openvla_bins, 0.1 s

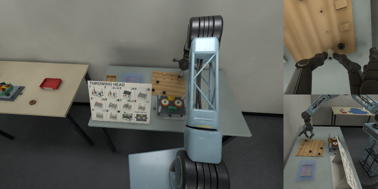R 346 -165 1167, 0 62 78, 44 -70 56, 12, tips 0 -20 176, 30 119 162, 0 15 178, -30 119 162. Base. Camera 1713, 0 -62 -79

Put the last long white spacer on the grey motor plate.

126 132 111 128 129 129 0 128 128 128 128 126 130 128 128 128 128 126 129 128 128 128
